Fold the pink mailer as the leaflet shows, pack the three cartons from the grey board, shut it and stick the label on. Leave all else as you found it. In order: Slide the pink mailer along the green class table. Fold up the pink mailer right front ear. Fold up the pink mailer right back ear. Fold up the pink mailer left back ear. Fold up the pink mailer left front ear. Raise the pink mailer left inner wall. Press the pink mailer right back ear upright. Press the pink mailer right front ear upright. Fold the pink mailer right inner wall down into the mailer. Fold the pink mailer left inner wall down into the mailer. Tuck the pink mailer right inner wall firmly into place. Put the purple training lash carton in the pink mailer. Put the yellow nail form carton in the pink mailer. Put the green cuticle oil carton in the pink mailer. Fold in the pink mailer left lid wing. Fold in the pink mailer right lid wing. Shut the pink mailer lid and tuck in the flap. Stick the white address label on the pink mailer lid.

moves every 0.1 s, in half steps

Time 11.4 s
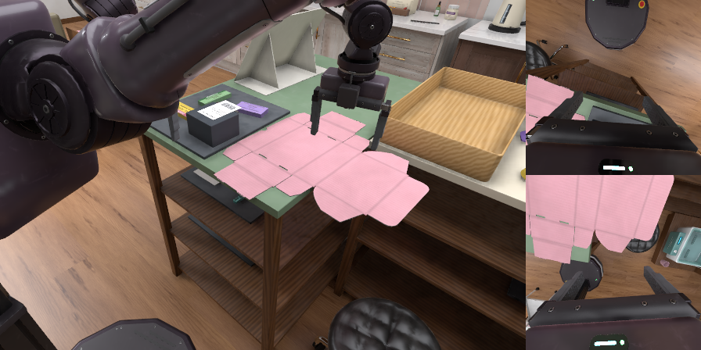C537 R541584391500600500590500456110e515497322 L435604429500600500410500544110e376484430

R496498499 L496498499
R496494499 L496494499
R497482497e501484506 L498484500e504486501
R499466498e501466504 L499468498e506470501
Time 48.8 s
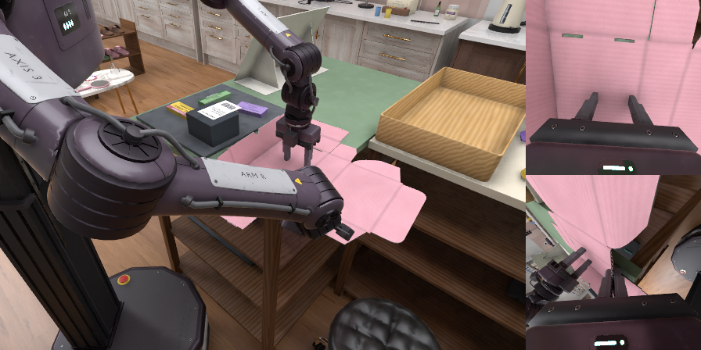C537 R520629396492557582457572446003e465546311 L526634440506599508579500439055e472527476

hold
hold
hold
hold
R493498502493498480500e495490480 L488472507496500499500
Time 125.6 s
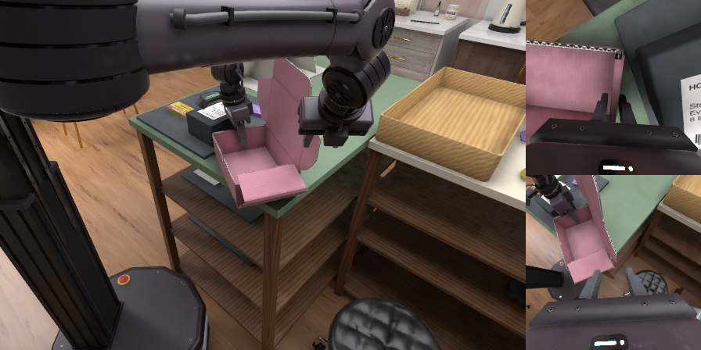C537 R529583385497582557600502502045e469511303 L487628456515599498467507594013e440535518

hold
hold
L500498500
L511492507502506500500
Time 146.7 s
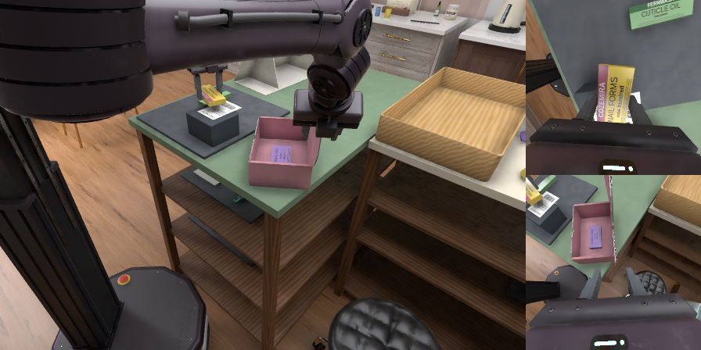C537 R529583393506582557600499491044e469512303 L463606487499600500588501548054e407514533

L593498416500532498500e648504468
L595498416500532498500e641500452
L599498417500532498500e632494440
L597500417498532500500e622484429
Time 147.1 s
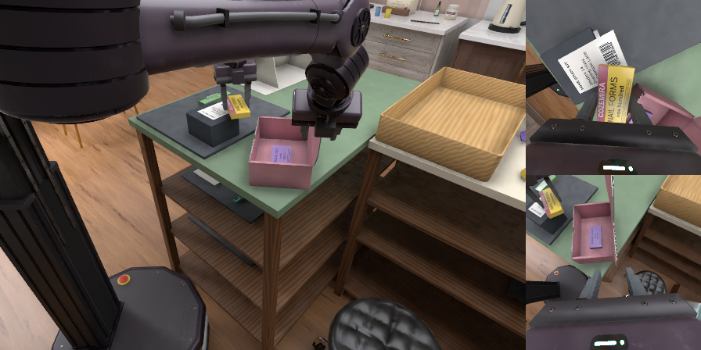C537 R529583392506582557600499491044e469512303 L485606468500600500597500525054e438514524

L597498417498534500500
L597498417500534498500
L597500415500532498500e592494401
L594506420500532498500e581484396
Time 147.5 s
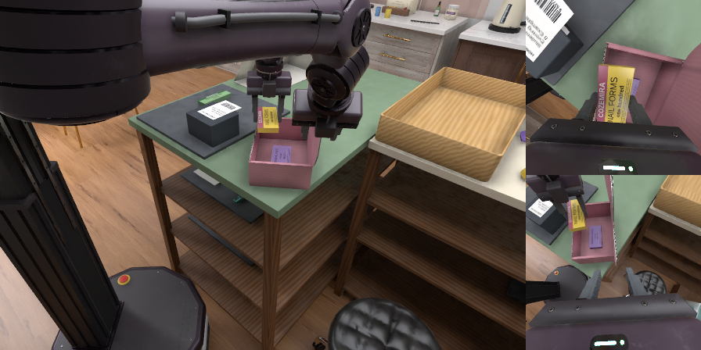C537 R529583392506582557600499491044e469512302 L508607450499600500600501499054e460512504

L568534442499524498500e556502415
L536566470499512498500
L511584490
L500584502
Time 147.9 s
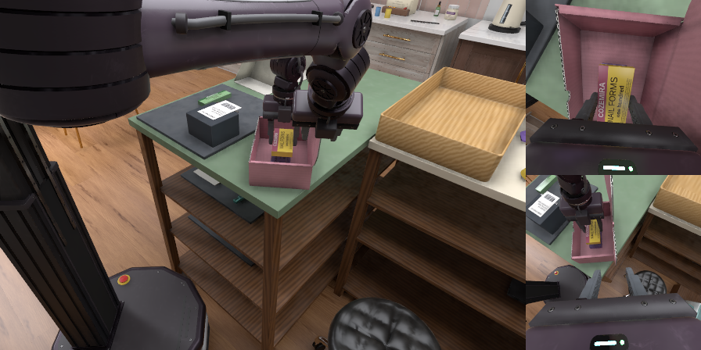C537 R529583392506582557600499491044e469512302 L516622443500600500600500491054e469517490

L495562505
L495536503500500500517
L497514503
hold
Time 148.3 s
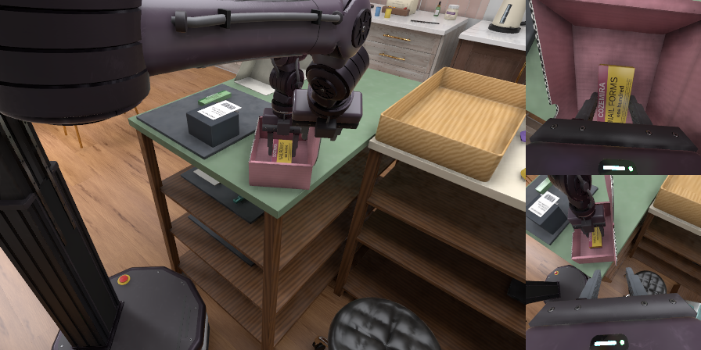C537 R529583392506582557600499491044e469512302 L516629444500600500600500491056e469522488

L496500501
hold
hold
L498488501
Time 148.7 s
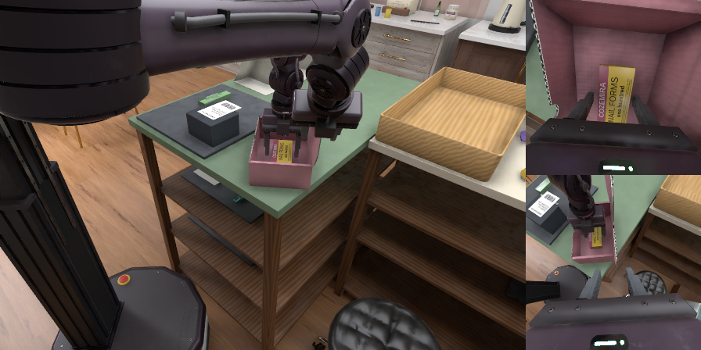C537 R529583392506582557600499491044e469512302 L515629444500600500600500491071e469522488

L498438501
L494392507500502500500
L473402543500508500500e476442554
L447436582500516500500e453452581
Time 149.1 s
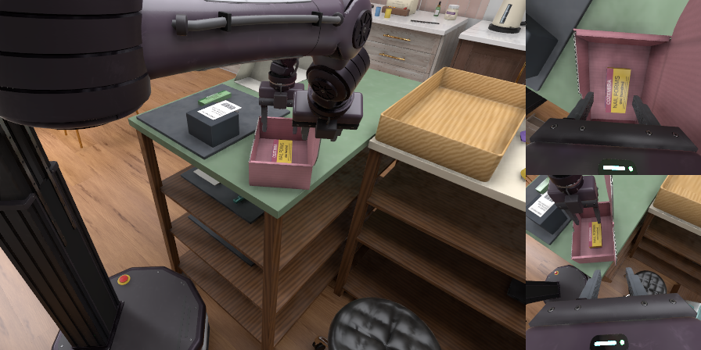C537 R529583392506582557600499491044e469512302 L512611450500600500599500486071e466512496

L433466607500520500500
L430486617500522500500
L428496618500524502500
L428494616500524502500
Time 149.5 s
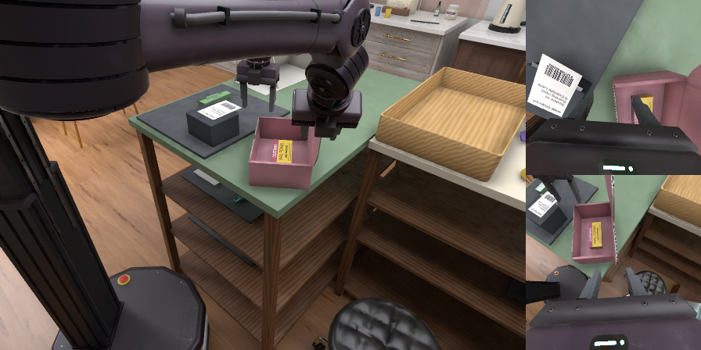C537 R529583393506582557600499491044e469511302 L496607475500600499595500469071e447508517

L429494612502522500500
L430498610502522500500
L434500603500522500500
L437502598500520500500
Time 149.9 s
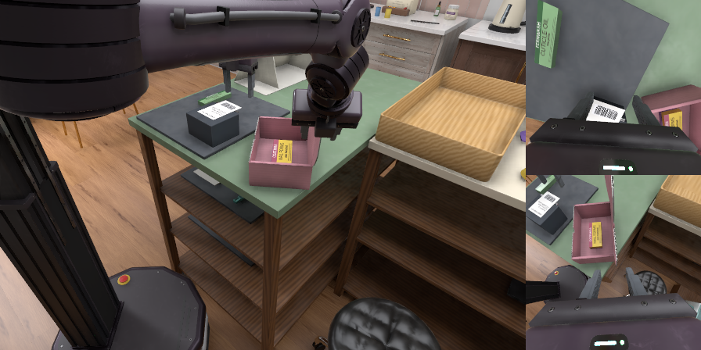C537 R529583392506582557600499491044e469511302 L481607499500600499589499454071e423509530

L440504594502520500500
L438506594502520500500
L438504594500520500500
L438504592500520500500e424522500
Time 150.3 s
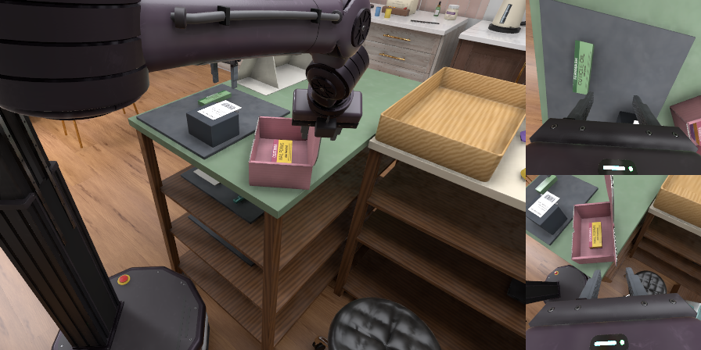C537 R529583392506582557600499491044e469511303 L468609521500600499581499441071e402512533

L438504592500520500500e433522496
L442504587502518500500
L464500553502510500500
L488500516
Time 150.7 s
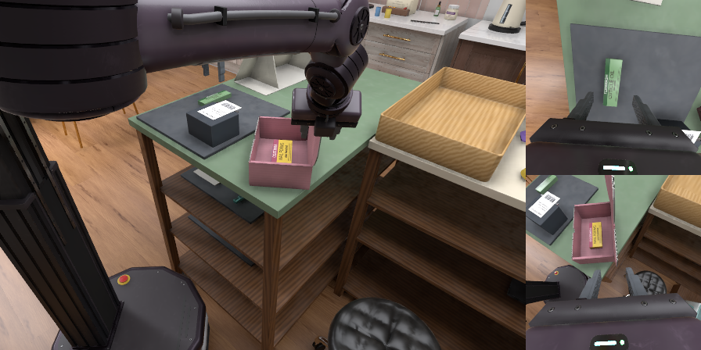C537 R529582393506582557600499491044e469512303 L458610536500600499574500433071e389516532

L500498498
hold
hold
hold
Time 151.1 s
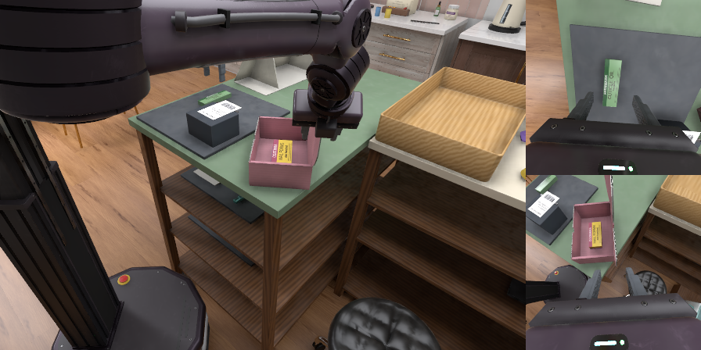C537 R529583392506582557600499491044e469512303 L459610535500600500574500433071e389516532

hold
L496498499
hold
hold
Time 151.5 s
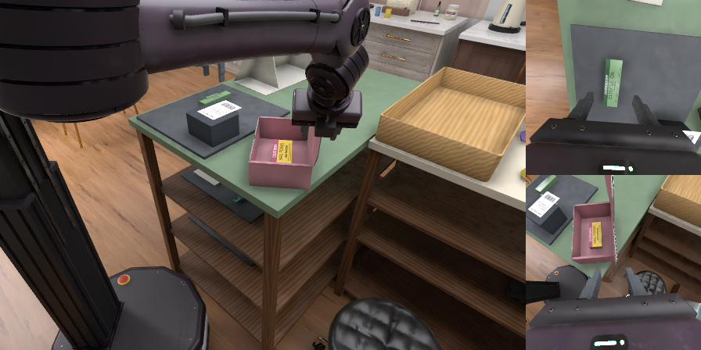C537 R529583392506582557600499491044e469512303 L458610536500600500574500433071e389516532

hold
hold
L494536499
L492574500
L494574501
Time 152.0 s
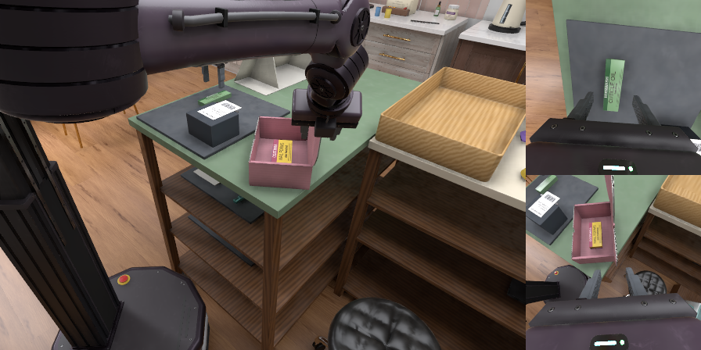C537 R529583392506582557600499491044e469512303 L458618536500600500574500433071e392515533

L498558501
L498548500
L497540497
L497522497
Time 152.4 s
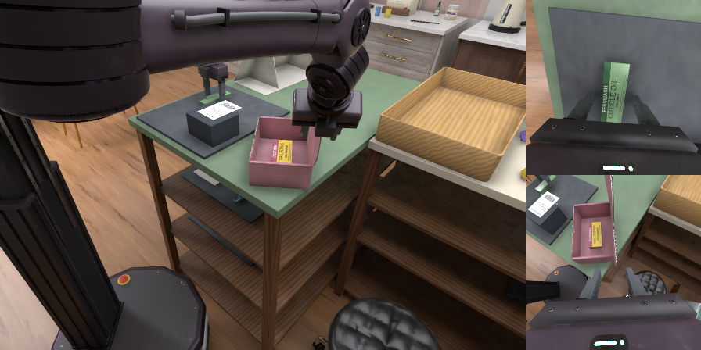C537 R529583392506582557600499491044e469512303 L457630536500600500574500433071e398515533

hold
hold
L499496498500500498463
hold
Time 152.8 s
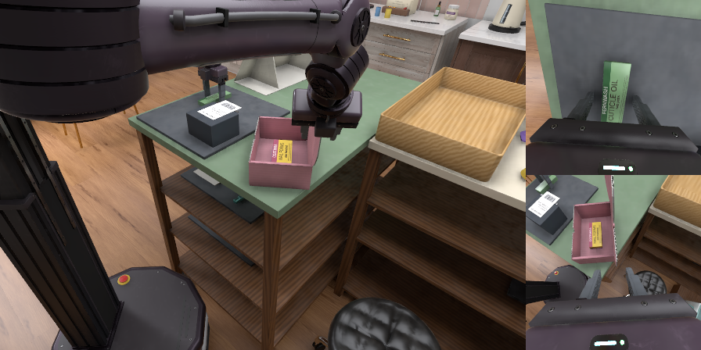C537 R529583392506582557600499491044e469512303 L457631536500600500574500433071e398515533

L499498498500500500500
hold
hold
hold
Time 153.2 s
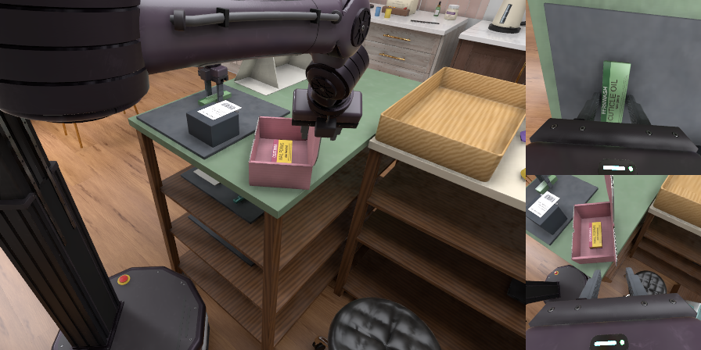C537 R529583392506582557600499491044e469512303 L457631536500600500574500433043e398515533

hold
hold
hold
hold
L499452498
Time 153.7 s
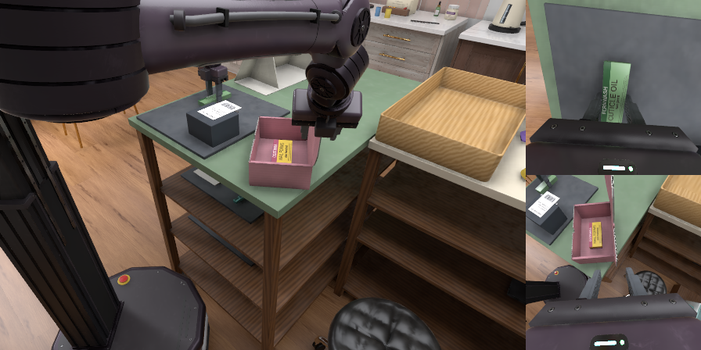C537 R529583392506582557600499491044e469512303 L457630536500600500574500433039e398515533

L499406498
L499392494
L506400483
L530430446500490502500
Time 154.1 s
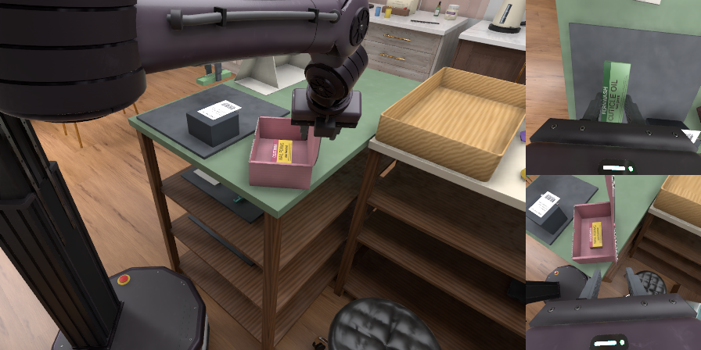C537 R529582392506582557600499491044e469512302 L459608533501600500575499434039e389515532

L553464410500480502500
L565486392500478502500
L566496389500478500500
L562500390500480500500
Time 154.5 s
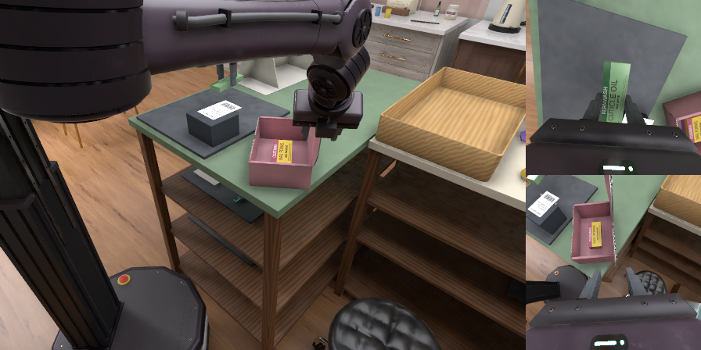C537 R529583392506582557600499491044e469512303 L474606510500600500585500447039e405513533

L560498389500480500500
L562498390500478498500
Re503498505 L562500392500478498500e614492462
L564500392498478500500e613492449
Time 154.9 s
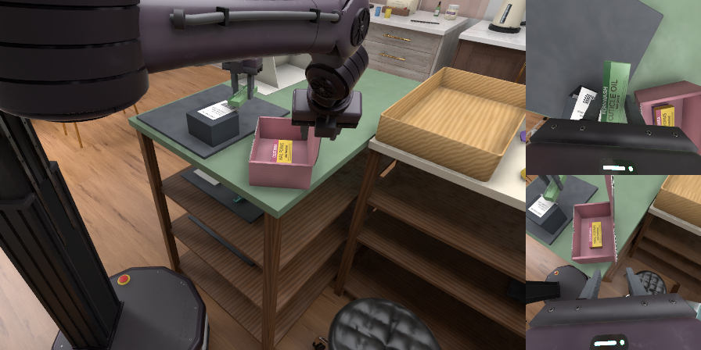C537 R529583392506582557600499491044e469512303 L488606486500600501592500462039e429512528

L565498392498478500500
L564498390500478500500
L564498392500478498500
L562500390500478498500e591502413
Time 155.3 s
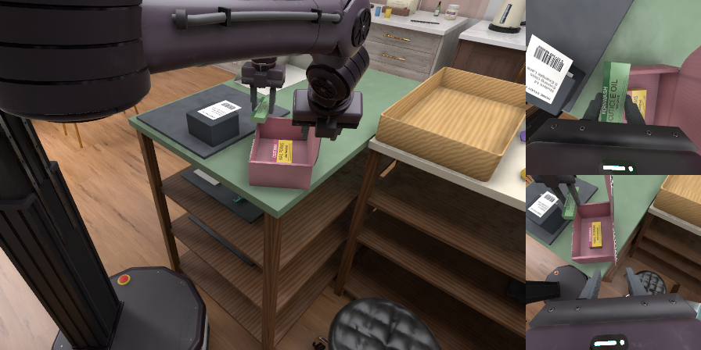C537 R529583392506582557600499491044e469511302 L503607462500600500598500478039e452512513

L561504393500480500500e586492402
L555518409500484498500e570504406
L542542428499486498500e548522421
L520566462e527540449
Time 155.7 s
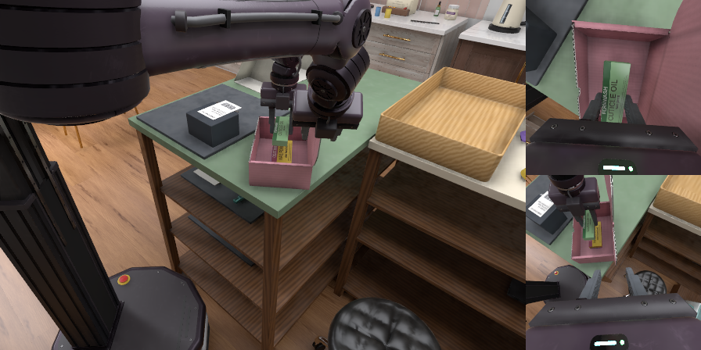C537 R529583392506582557600499491044e469511302 L515613443500600500600500490039e467514494

L504576493
L497560505
L496534507500500498517
L495514503
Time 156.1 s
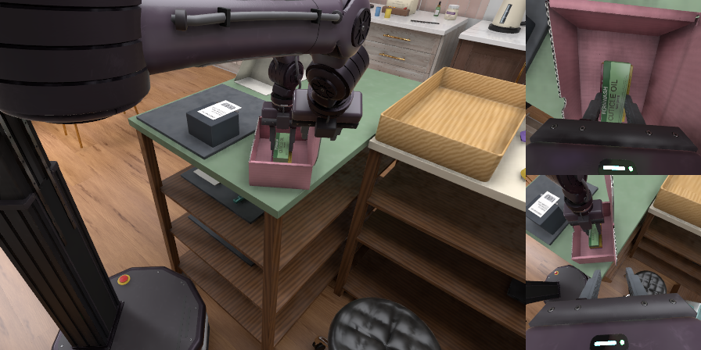C537 R529583392506582557600499491044e469511302 L515625444500600500600500490039e468521490

hold
L498498500500500500500
hold
hold
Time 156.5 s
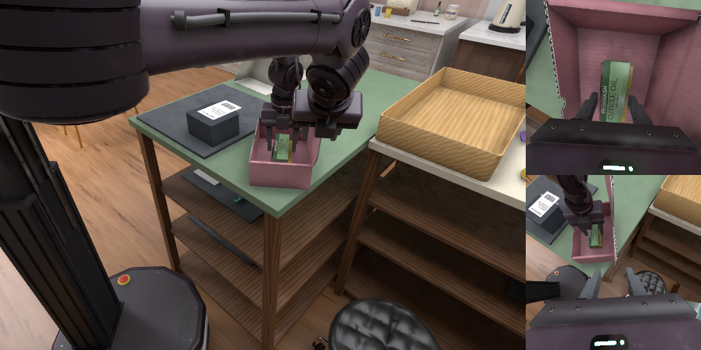C537 R529583392506582557600499491044e469511302 L515625443500600500600500490056e468521490

L498490501
L497444503
L497402512
L494410542494500501497
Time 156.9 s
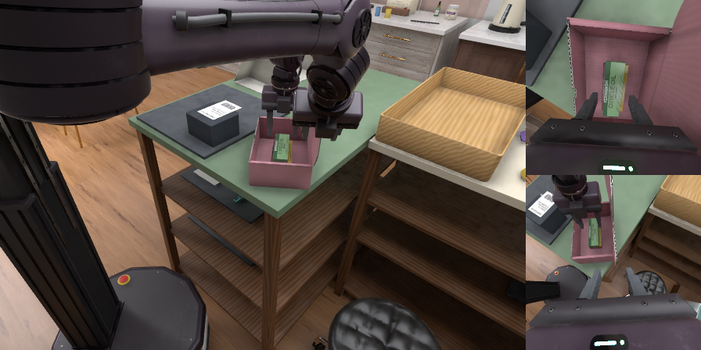C537 R529583392506582557600499491044e469511302 L515611445501600499599499490056e467516494

L492438574487500503495
L493460595485500502500
L494470599485500502500
L495472598487500503500
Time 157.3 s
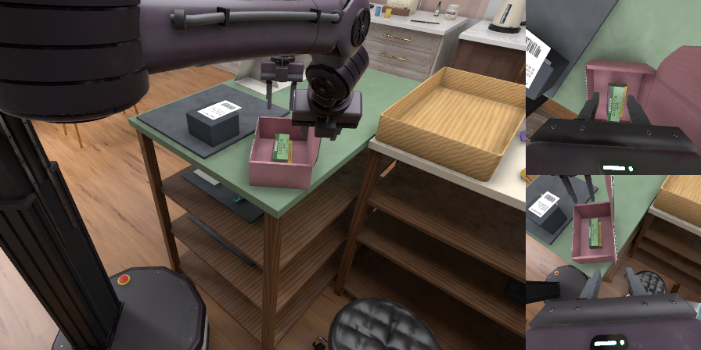C537 R529583392506582557600499491044e469512302 L514603466499599488600500490051e456511510

L495472596487500501496
L493472595485500501500
L498468592485498501500
L515454572489492502500e492478506
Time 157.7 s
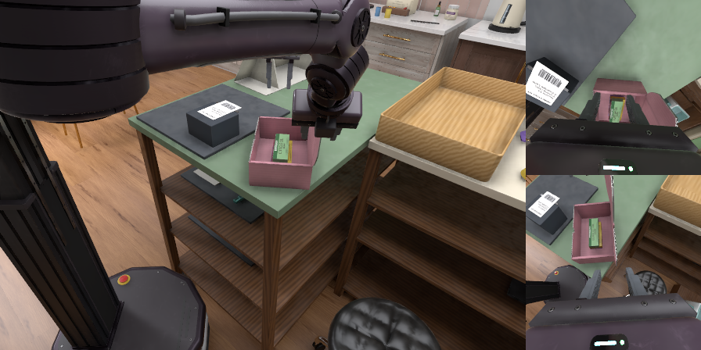C537 R529583392506582557600499491044e469512302 L514596487499597478600500492047e445510519

L537442544496484501500e519456482
L555434503502478500500e538450464
L565430471506474499500e552454447
L568430457511474498500e557456436
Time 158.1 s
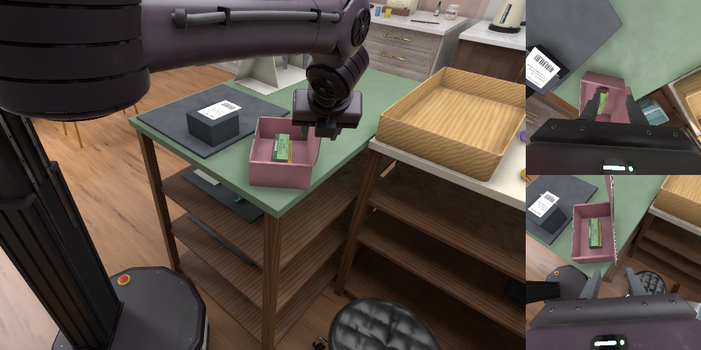C537 R529583392506582557600499491044e469512302 L527581487502598479600500509047e451500513

L563436462509476498500e554460433
L534462478504484499500
L508488492
hold
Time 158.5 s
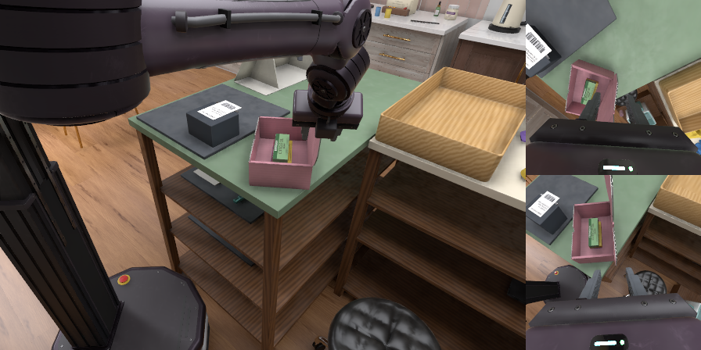C537 R529583392506582557600499491044e469511302 L534575482504598482598499518047e457494505

L495498503
hold
hold
L499516496502506500500
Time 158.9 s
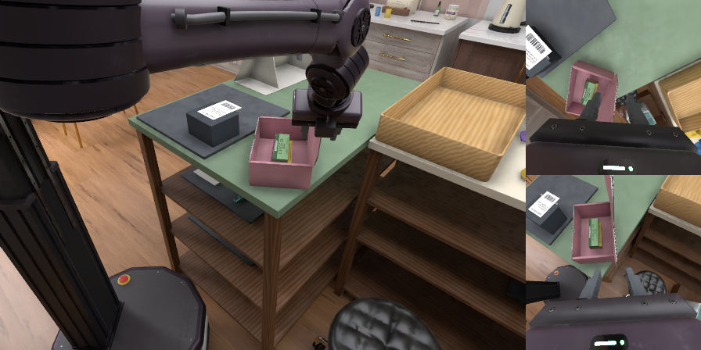C537 R529583392506582557600499491044e469511302 L534575483505598482598499518047e457494505

R498502501 L501534494502508500500
R500522518 L502544492500506500500
R504542534 L500544492
R504554542 L498546493
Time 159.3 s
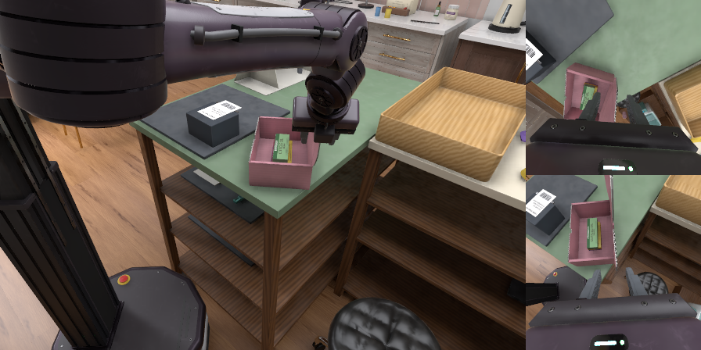C537 R530589397506582557600499491044e471514306 L535585481503598483599499514047e459498504

R503550538 L498542493
R499530520 L497524495
R497508503
hold
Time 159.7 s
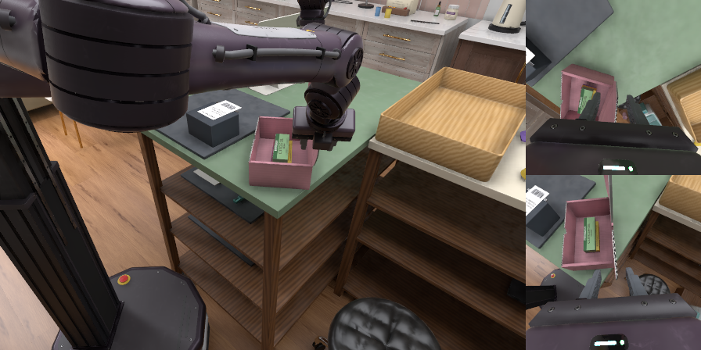C537 R530595402506582557600499491044e473518310 L535590481503598483599499514047e460501504

R495498497500500498460 L497496497500500500460
R496498499500500498460 L497498497500500500460
R500498500500500500460 L496500499500500500460
L498498500
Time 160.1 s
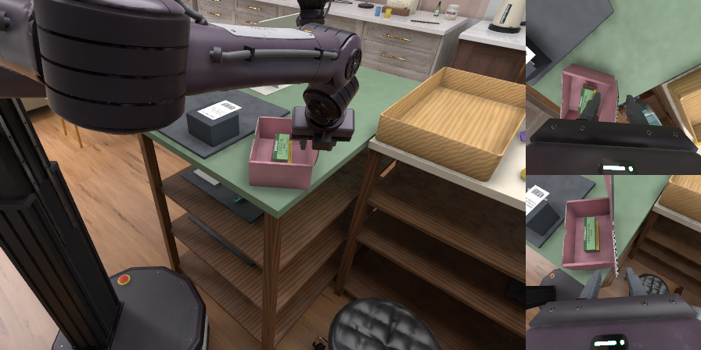C537 R530595401506582557600499491038e473518310 L535590480503598482599499514039e460501503

hold
R496498499500500500469 L496498499500500500468
hold
hold
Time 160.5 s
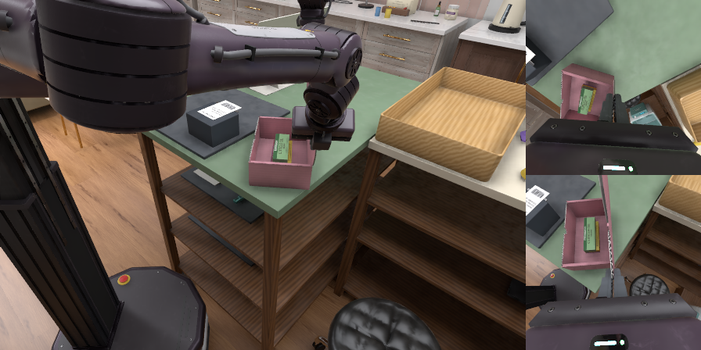C537 R530595402506582557600499491003e473518310 L535590480503598482599499514003e460501503

hold
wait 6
R498496500
hold
hold
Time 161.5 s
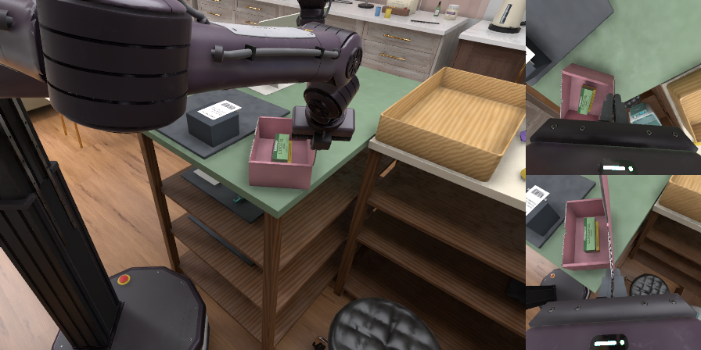C537 R530595402506582557600499491002e474518310 L535590480503598482599499514002e460501503

hold
R487498501501518496500 L496498499501508496500
R477500503499536494500 L494498499501512494500
R468500506502548492500 L483500496499486494500
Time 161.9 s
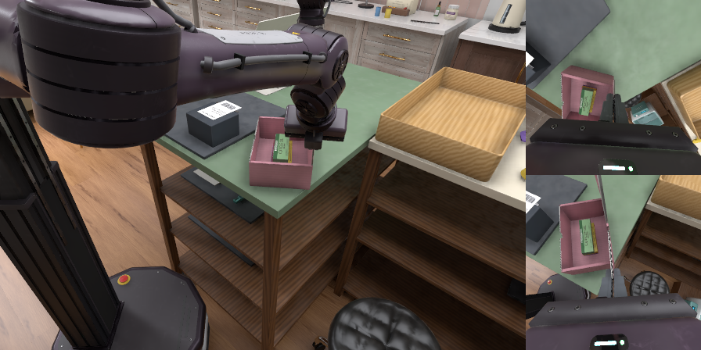C537 R528595402516582555597497477002e471519306 L535590481505598482600497509002e459501505

R465500510502556490500 L470500495498456491500
R465502516503560488500e493520494 L465502493494442490500e452514552
R466506521505560489500 L463504491492438490500e452514546
R468508523507562487500 L466506488490438489500
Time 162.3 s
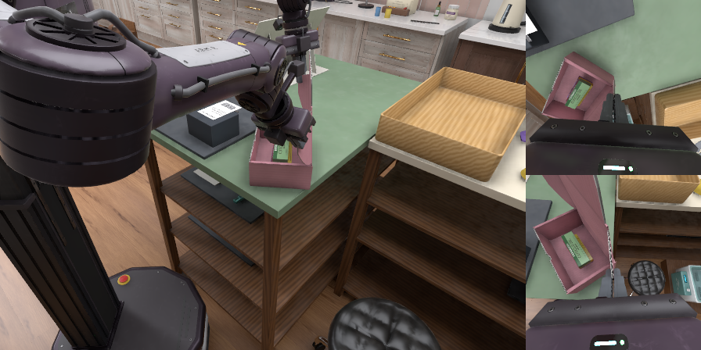C537 R521596405545578544577491437002e468524303 L528590479519597484587490548002e447504517

R470510523508562485500 L469508484489440487500
R473510524510558486500 L469508482487440486500
R475510525510556484500 L469510482485442486500
R477512527513556482500 L472510481483444486500
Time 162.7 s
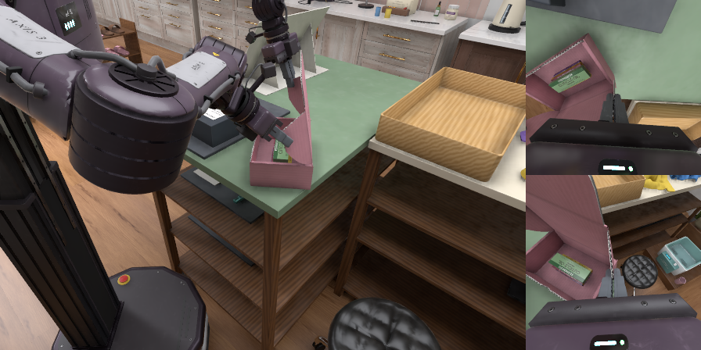C537 R515598410570569522539489409002e472536315 L522592476536593489555489583002e437509524

R481512528513556482500 L472512479483446486500
R483514527515552481500 L475512477481448483500e479514511
R484516525515546479500 L477514478480454483500e479514511
R485516519512538478500 L480514481482462481500e479518511
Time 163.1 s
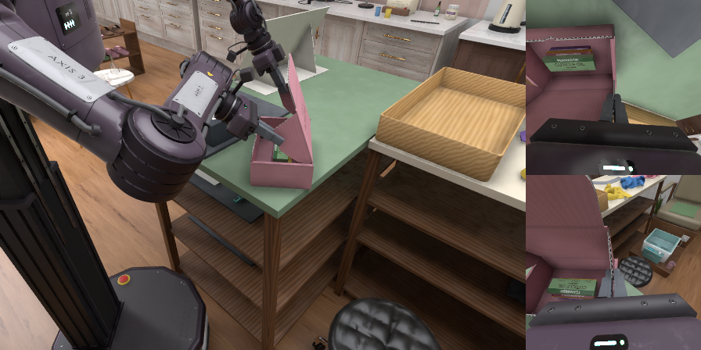C537 R512601415583556497498497400002e469554333 L517595472551586494517497599002e431512527

R486516517510528478500 L481516485484472480500e475518510
R487518511506518475500 L482518489487482476500e468516515
R486520507502510474500 L481522493490490475500
R487522503498502473500 L483522496494498474500
